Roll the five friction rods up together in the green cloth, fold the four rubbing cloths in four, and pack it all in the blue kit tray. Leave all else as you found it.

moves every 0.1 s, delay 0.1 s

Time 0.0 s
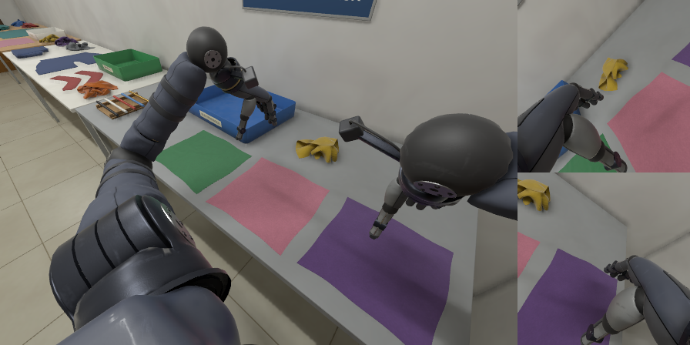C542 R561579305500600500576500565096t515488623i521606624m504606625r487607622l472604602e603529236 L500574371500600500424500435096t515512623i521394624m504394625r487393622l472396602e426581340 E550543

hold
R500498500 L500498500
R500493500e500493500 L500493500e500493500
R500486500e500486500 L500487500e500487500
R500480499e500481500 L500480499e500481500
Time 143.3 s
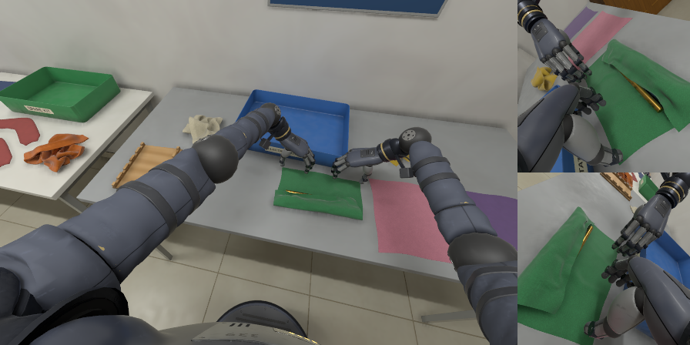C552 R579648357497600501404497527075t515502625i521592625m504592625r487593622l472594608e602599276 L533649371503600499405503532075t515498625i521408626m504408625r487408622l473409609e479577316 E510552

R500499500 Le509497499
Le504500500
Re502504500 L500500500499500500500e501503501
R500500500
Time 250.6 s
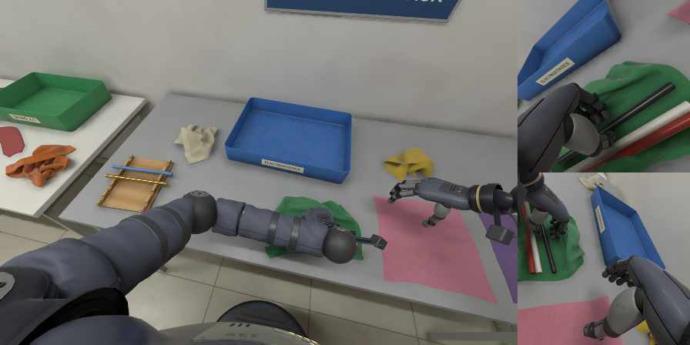C552 R603628316494600506432492573079t515500624i521594625m504594625r488595621l472595607e635579219 L547657314500600504496504400021t515471624i521435625m504435626r487435621l472433610e466607303 E510552

Lt500497500i500504500m500505499r500503500l500505500
Lm500506499r500504500l500506500
Lt500496501i500505500m500505500r500504500l500506500
Lt500496500i499505500m500504500r500504500l500506500
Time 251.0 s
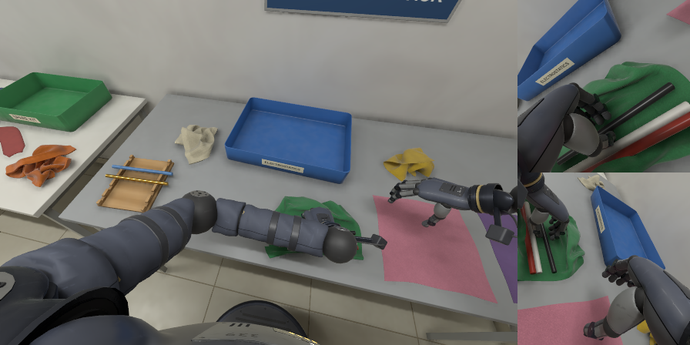C552 R603628316494600506432492573079t515500624i521594625m504594625r488595621l472595607e635579220 L547657314500600503496503400016t515470624i521439625m504440625r487438621l472438610e466607303 E510552

Lt500495500i500505500m500505500r500504500l500506500
Lt500494500i500505500m500505500r500504500l500506500
L499502501t500499500i500505500m500505500r500504500l501506500
L499502501t501492498i499504499m500502499r500508500
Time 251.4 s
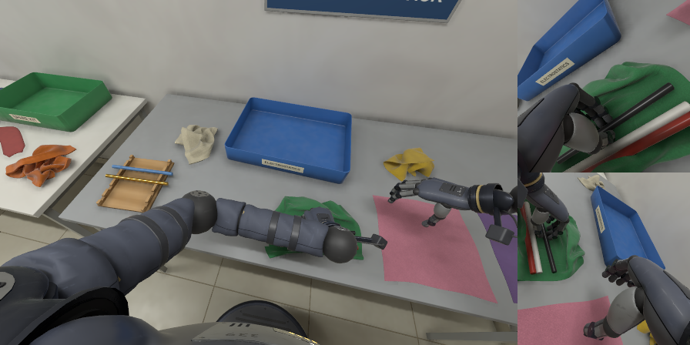C552 R603628316494600506432492573079t515500624i521594625m504594625r488595621l472595607e635579220 L547657314500600503496503400010t515469625i521444626m504444626r487443621l472445610e466607303 E510552

Lt502482495i499509497m500505498r500508500l500504499
L499501500t503474491i499512495m500507497
Lt503472490i499513495m500507497r501504499l500501500
L500502500r501504498
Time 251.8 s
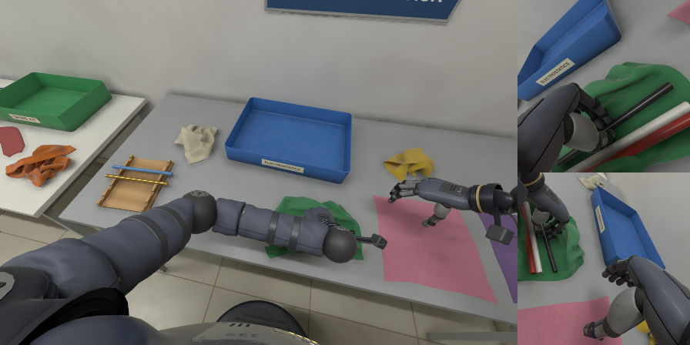C552 R603628316494600506432492573079t515500624i521594625m504594625r488595621l472595607e635579219 L547657314500600503495503400007t515467625i521445626m504446626r487448622l472450609e466607303 E510552

Lm501507497
Li500514495l500501500
Li500515494m500508496
hold
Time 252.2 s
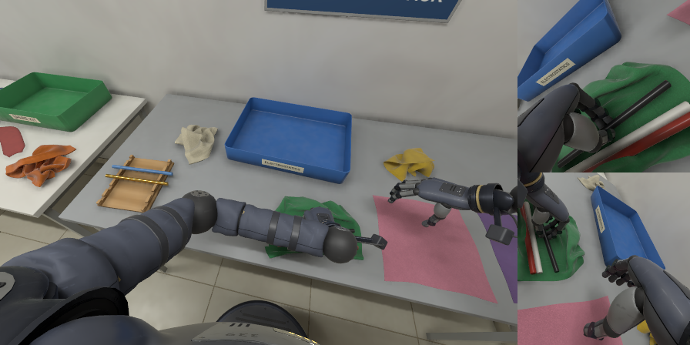C552 R603628316494600506432492573079t515500624i521594625m504594625r488595621l472595607e635579219 L547657314500600504495504400007t516467625i522445626m505446626r487449622l472450609e466607303 E510552

hold
hold
hold
hold
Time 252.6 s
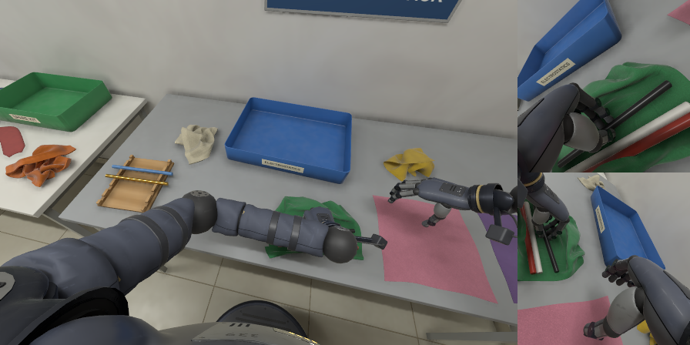C552 R603628316494600506432492573079t515500624i521594625m504594625r488595621l472595607e635579219 L547657314500600504496504400006t516467625i523445626m503446625r487449622l472451609e466607303 E510552

hold
hold
L500492500
L498483502
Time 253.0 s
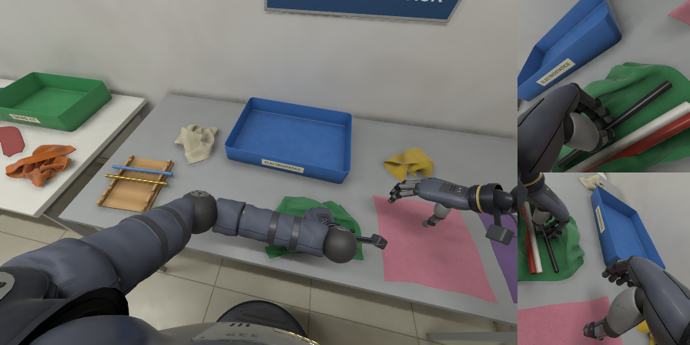C552 R603628316494600506432492573079t515500624i521594625m504594625r488595621l472595607e635579219 L547657314500600504496504400006t516467625i523445626m503446625r487449622l472451609e466606303 E510552

L486482507500501499500
L472486511499501499500
L464491512499501500500e464494513
L463494512499501500500e463493511
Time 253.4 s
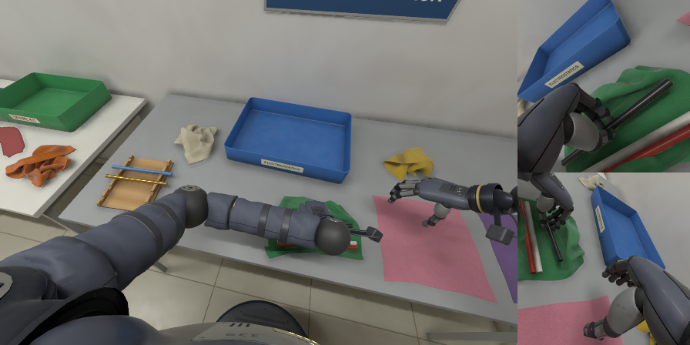C552 R602628316494600506432491573079t515500624i521594625m504594625r488595621l472595607e635579219 L539650317500600503495503400006t516467625i523445626m503446625r487450621l472451609e455604307 E510552

L463497510499501500500e462495507
L464498509499501500500e461495504
L463498509e460493503
L462497509500502500500
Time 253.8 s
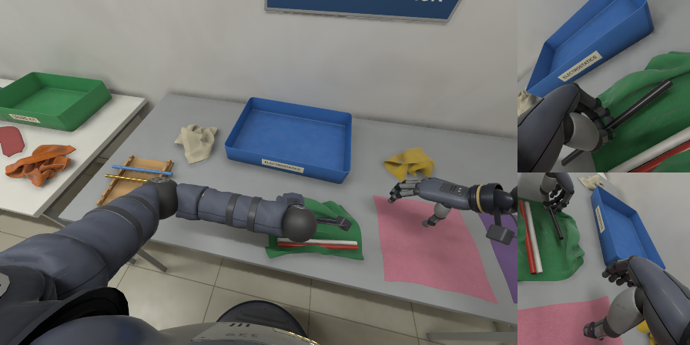C552 R602628316494600506432492573079t515500624i521594625m504594625r488595621l472595607e635579219 L523649321501600502493502400006t516467625i523445626m503446625r488450621l472451609e438602310 E510552

L461497508
L462497507499501500500
L462498506499502500500e460487496
L462498506e460485494
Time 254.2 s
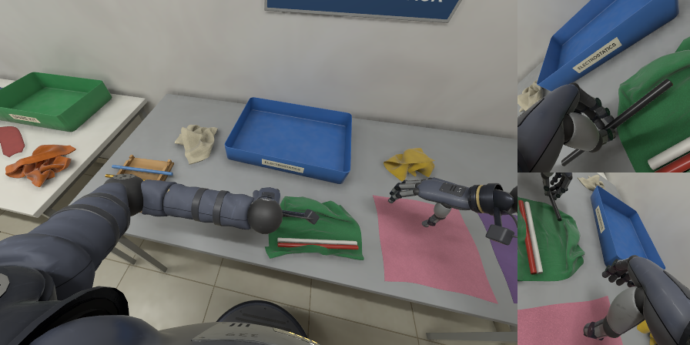C552 R603628316494600506432492573079t515500624i521594625m504594625r488595621l472595607e635579219 L506647325501600501491501400006t516467625i523445626m503446625r488450621l472451609e420597308 E510552

L462498506500501501500e461485491
L462498506500502501500e461484488
L462499506e461483486
L462499506499501500500e462482484
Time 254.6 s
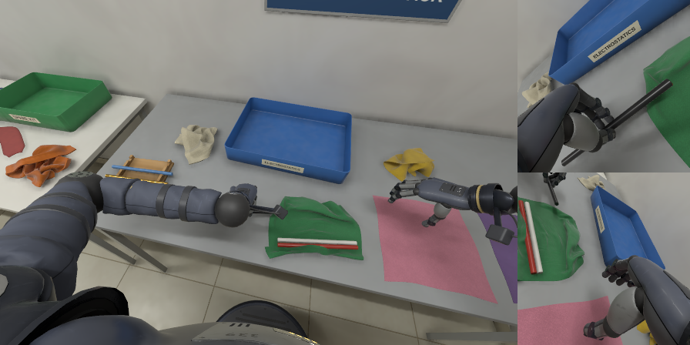C552 R603628316494600506432492573079t515500624i521594625m504594625r488595621l472595607e635579219 L490647327500600501488501401006t516467625i523445626m503446625r487450621l472451609e403590303 E510552

L462499506499502500500e463481482
L462498507e465480480
L462498507500501500500e467478479
L462499506500502500500
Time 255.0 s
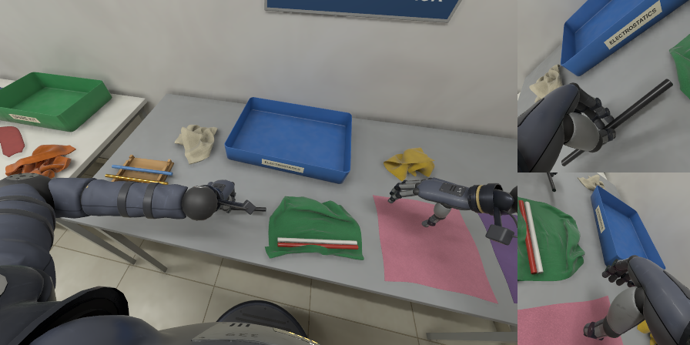C552 R603628316494600506432492573079t515500624i521594625m504594625r488595621l472595607e635579219 L473646330500600500486500401006t516467625i523445626m503446625r488450621l472451609e388581294 E510552

L462500507
L462500507500501500500
L462500508500501500500
L463500508500501500500
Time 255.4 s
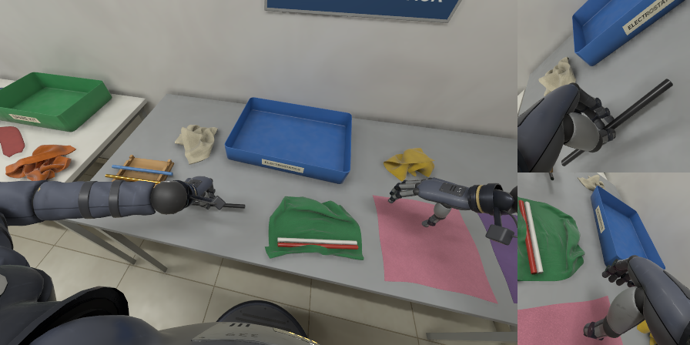C552 R603628316494600506432492573079t515500624i521594625m504594625r488595621l472595607e635579219 L456646333500600500483500401006t516467625i523445626m503446625r488450621l472451609e377572283 E510552

L463500508
L462500508
L462500508
L463500508500501500500
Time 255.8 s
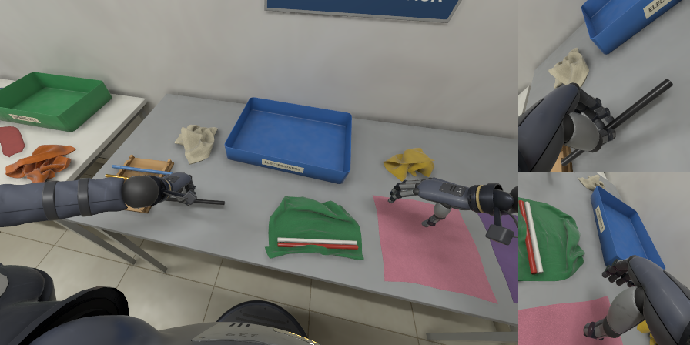C552 R603628316494600506432492573079t515500624i521594625m504594625r488595621l472595607e635579219 L440646336500600500483500402006t516467625i523445626m503446625r488450621l472451609e370564274 E510552

L463500509
L462499509
L462499509
L462500509
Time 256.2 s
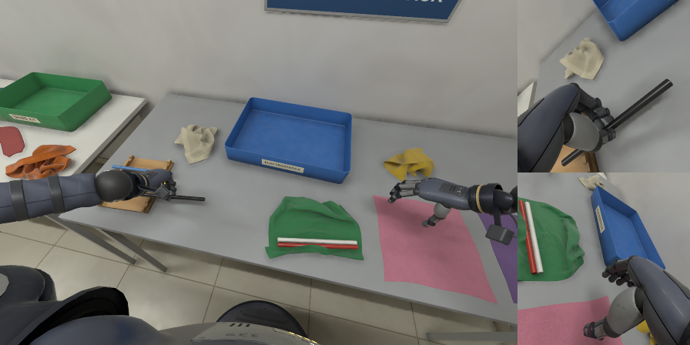C552 R603628316494600506432492573079t515500624i521594625m504594625r488595621l472595607e635579219 L423646340500600500482500402006t516467625i523445626m503446625r488450621l472451609e367558266 E510552

L463500509
L463500509
L463500509
L462500508
